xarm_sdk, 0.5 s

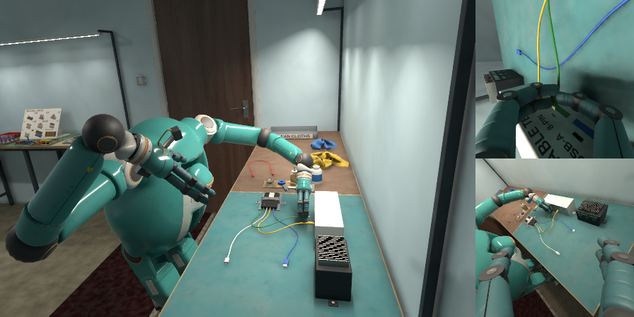R 331 -333 368, 29 73 -61, 73 -59 -35, 126, tips 0 -75 146, 12 74 147, -12 74 147. L 503 117 41, 12 -72 -68, -11 67 -73, 0, tips 0 11 129, 12 -2 131, -12 -11 132. Base. Camera 701 -926 631, -37 87 -31, 93 37 -7
right.set_servo_cartesian([331.3, -333.3, 367.5, -150.4, -45.1, 29.5])
right.set_gripper_position(850)
right.move_thumb(0.0, -74.9, 145.6)
right.move_index(11.5, 73.6, 146.7)
right.move_middle(-11.5, 73.6, 146.7)
left.set_servo_cartesian([503.2, 116.9, 40.8, -133.1, 0.0, -170.9])
left.set_gripper_position(0)
left.move_thumb(0.0, 10.5, 128.5)
left.move_index(11.5, -2.0, 131.0)
left.move_middle(-11.5, -10.6, 131.9)
base.move(0.0, 0.0, 0.0)

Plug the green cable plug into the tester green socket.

right.set_servo_cartesian([331.4, -333.3, 367.5, -150.4, -45.1, 29.5])
left.set_servo_cartesian([514.3, 118.1, 40.3, -136.7, 0.1, -170.5])
left.move_thumb(0.0, -6.5, 116.3)
left.move_index(11.5, 13.7, 119.7)
left.move_middle(-11.5, 6.3, 120.7)
